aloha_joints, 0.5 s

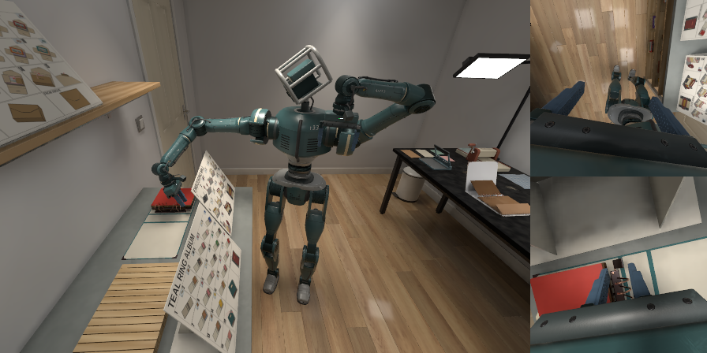R joints 84 82 -114 72 -62 75 51, 335 -536 917, -13 35 -93, 94 33 -1, 32. L joints 152 42 -111 112 139 -97 64, 312 163 1317, 0 0 -100, 0 -100 0, 110. Torso joints 490. Base. Camera 1178 139 1649, -84 -24 -50, -28 96 2
[2.648, 0.738, -1.932, 1.952, 2.425, -1.688, 1.119, 1.00, 1.468, 1.437, -1.993, 1.258, -1.074, 1.303, 0.888, 0.29, 0.490, 0.000, 0.000, 0.000]

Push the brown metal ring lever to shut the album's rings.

[2.648, 0.739, -1.932, 1.952, 2.425, -1.687, 1.119, 1.00, 1.368, 1.388, -2.018, 1.246, -1.024, 1.186, 0.856, 0.29, 0.490, 0.000, 0.000, 0.000]
